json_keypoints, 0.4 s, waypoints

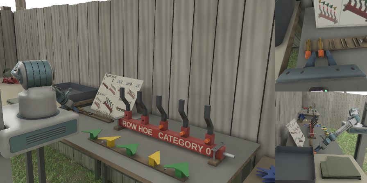R 597 508 21, 71 -2 -71, -2 -100 1, 35. Base. Camera -414 -930 552, 75 63 -22, 65 -76 2
{"arm": {"points": [512.1, 510.1, 105.9, 597.8, 535.3, 21.1, 596.6, 480.1, 21.5]}, "base": [0.0, 0.0, 0.000]}

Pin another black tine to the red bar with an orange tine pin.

{"arm": {"points": [511.4, 510.0, 106.3, 596.9, 518.1, 21.8, 596.7, 497.8, 22.1]}, "base": [0.2, 0.0, 0.001]}
